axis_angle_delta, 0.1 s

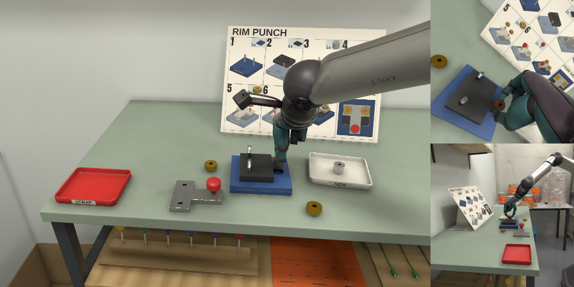R 671 298 59, 0 0 -100, 99 16 0, 10, tips 15 29 123, 16 63 124, 7 45 63, -10 42 56, -22 42 51. Camera 57 288 444, 84 21 -50, 24 -97 -1

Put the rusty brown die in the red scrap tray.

position: 0.1 0.0 1.1; rotation: -0.50 0.85 -0.16 0.1; gripper: 0.0; thumb: 0.1 1.0 -0.3; index: 0.1 -1.1 -0.3; middle: 0.0 0.0 0.0; ring: 0.0 0.0 0.0; little: 0.1 -0.1 0.1
